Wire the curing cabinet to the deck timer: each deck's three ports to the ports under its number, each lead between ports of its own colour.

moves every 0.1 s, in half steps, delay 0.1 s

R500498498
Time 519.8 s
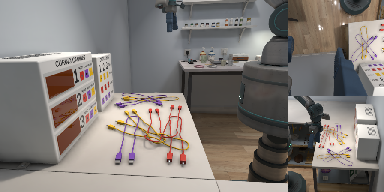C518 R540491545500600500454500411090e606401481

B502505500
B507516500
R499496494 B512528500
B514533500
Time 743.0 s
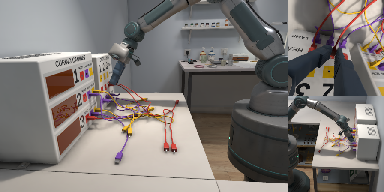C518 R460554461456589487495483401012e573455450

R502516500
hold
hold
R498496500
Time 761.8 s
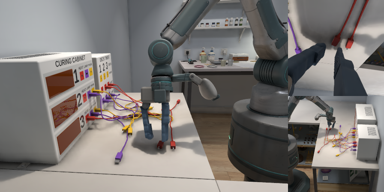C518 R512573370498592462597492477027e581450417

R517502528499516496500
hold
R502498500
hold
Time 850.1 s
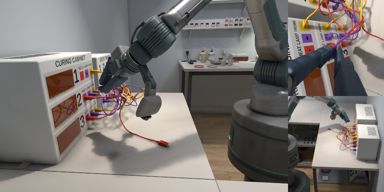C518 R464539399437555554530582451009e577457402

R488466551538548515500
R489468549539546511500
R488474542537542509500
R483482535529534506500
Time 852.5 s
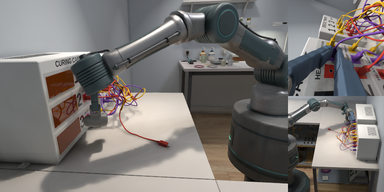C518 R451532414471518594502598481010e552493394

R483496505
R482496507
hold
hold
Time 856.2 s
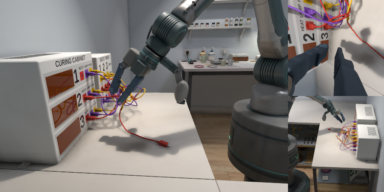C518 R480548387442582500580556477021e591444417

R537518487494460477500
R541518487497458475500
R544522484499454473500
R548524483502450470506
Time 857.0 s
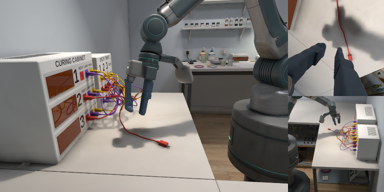C518 R498559381489597478590519538027e583448419

R551530491517450475500
R548530493516452479500
R544532492516460483500
R538536493515468487500
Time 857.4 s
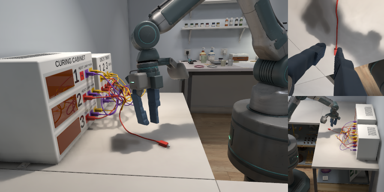C518 R508566379513599490572498569027e576454413

R528534493510480492500
R517528495505490495500
R508514500
R504504501
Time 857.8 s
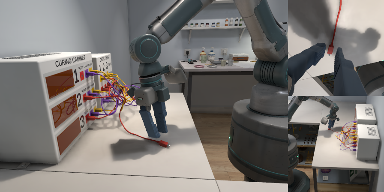C518 R512573377519598498562489578027e574457409

hold
hold
R500498500492500490494
R498500500485500481500
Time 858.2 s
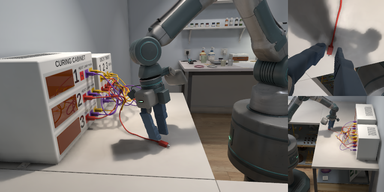C518 R513573377520598498562489578027e572458409

R498504500482500478500
R500502500482500478500
R502504498489500486500
R505508495
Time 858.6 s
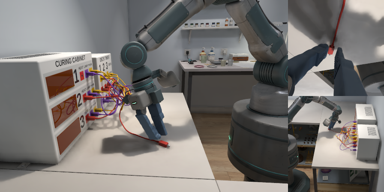C518 R512574377535593486560489579021e565464412

R510512492
R509514494
R507514493
R507510495
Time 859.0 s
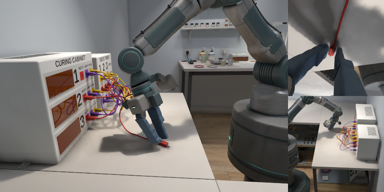C518 R513578376536592485560489580021e564465410

R507504497
hold
hold
R502498500500500500479
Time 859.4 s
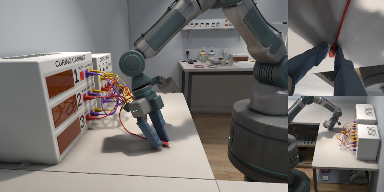C518 R513579375536592485560489580021e564465410

hold
hold
hold
hold
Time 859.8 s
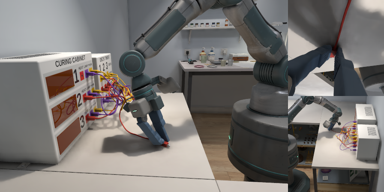C518 R513579375536592486560489580012e564465410

R502492500
R502484500
R502470500
R502464500
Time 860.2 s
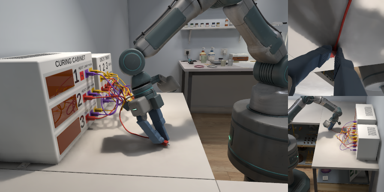C518 R513576375536592485560489580012e566464410

R502474500
hold
hold
hold
R502476502500502502500
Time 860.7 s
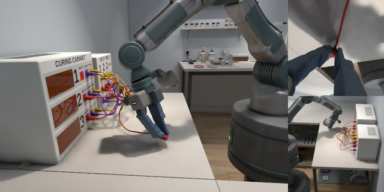C518 R513573375536592486560489580012e566463411

R497456504500508502500
R487444506500522500500
R476446508498534500500
R468448510498546500500
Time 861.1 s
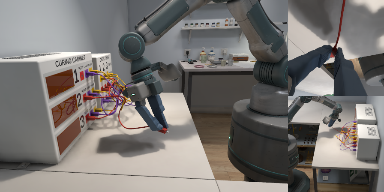C518 R511564376534592482568489572012e570459414

R463452513500556500500
R461456515500560500500
R458460516498560500500
R458462516498558502500
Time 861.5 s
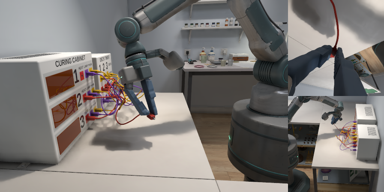C518 R503555378524592469592489539012e572456420

R458464516500558502500
R458466516500560502500
R458466516500560502500
R458466516500560502500
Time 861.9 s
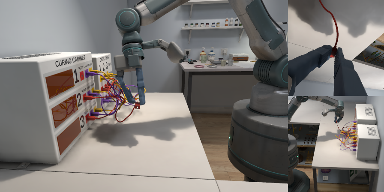C518 R493548382507592462599490495012e576452424

R458468518500560502500
R457468520500558502500
R457468520500558502500
R458466518500560502500
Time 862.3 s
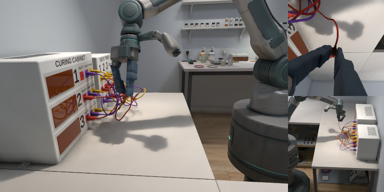C518 R483542386490592462588491453012e579450425

R458468518500560502500
R455468520500560502500
R455468520500560502500
R455468522500560502500
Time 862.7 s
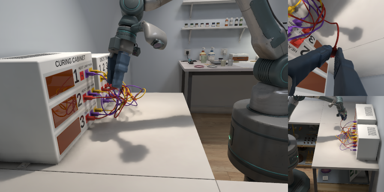C518 R474535390474592470559491420012e581449425

R457472524500560502500
R457474533500558502500
R460478537502554500500
R460486539502546500500
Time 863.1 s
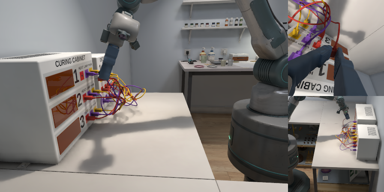C518 R464530396464592484519491402012e578450424

R461494533502536502500
R467500524500522502500
R477502514500510502500
R489502506500504500500
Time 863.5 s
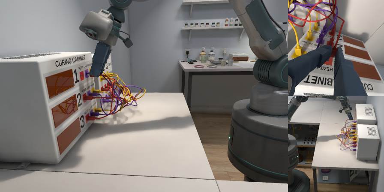C518 R456529402461592493497491400012e573454423

hold
hold
hold
R496498501
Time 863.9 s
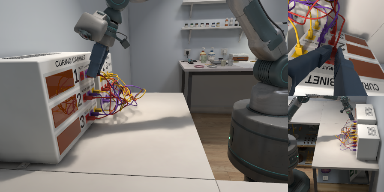C518 R454530402461592494495491400012e573455423

R489498502
R487500502
R492498500
R494496501
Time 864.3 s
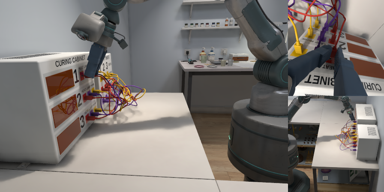C518 R452530402461592494495491400012e570457423

R491494502
hold
hold
hold
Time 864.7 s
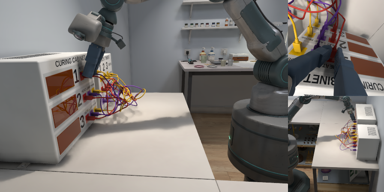C518 R451530402462592494495491400012e569458423

hold
R491496502
R487496504
R483496505
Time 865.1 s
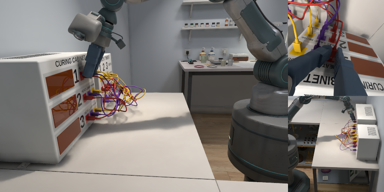C518 R451530402462592494495491400012e568459423

R479496504501500504500
R479496504
R475498503
hold
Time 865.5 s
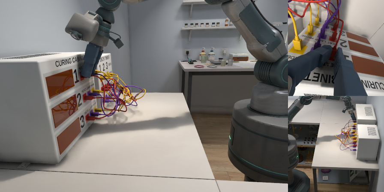C518 R449530402463593494495492400012e566461422

hold
R479500504
hold
hold
R487498502
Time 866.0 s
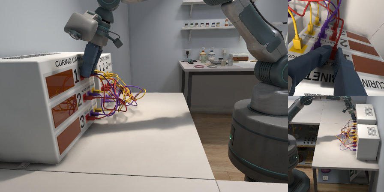C518 R449530402463593494495492400012e565461422

R494498501
R498496502
R502496500499500504510
R502496500500500502508
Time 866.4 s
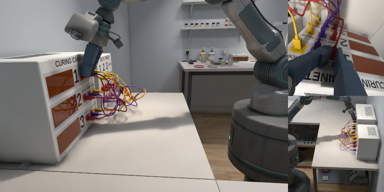C518 R449530402461592494495492400013e567459423

R502496498
R502494498
R502490498
R508482500
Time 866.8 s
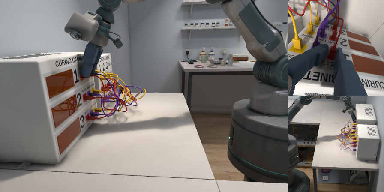C518 R449529402461592494495492400021e567459423

R512474500
R518480499
R522492500
R527498499
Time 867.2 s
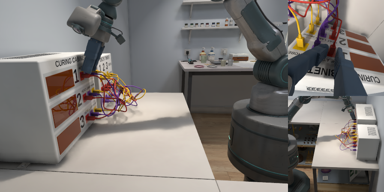C518 R452526402461592494495492400021e571456423

R533498498
R541496498
R543494498500500500529
R537478499
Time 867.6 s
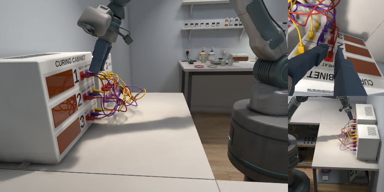C518 R459526401461592494495492400022e577451423

R533462500
R543456498
R562462496498500500500
R585468492
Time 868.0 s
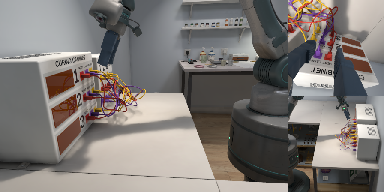C518 R468519401460592494495491400050e586445424

R598472490498500500500
R594474489498500500500
R579476491
R560478495
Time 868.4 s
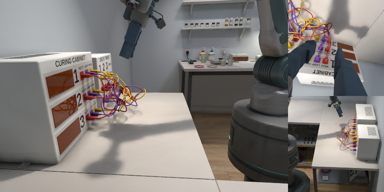C518 R487514398460591493495490401050e604438427

R541482498
R523488498
hold
hold
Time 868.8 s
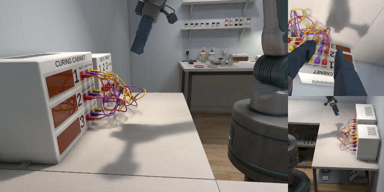C518 R493511398460591493495490401050e609436428

hold
hold
hold
hold
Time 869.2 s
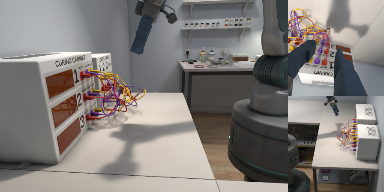C518 R492511398461592493495490401050e608436428

hold
hold
hold
hold
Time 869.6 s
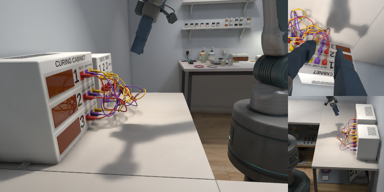C518 R492511398461592493495490401050e608436428

done
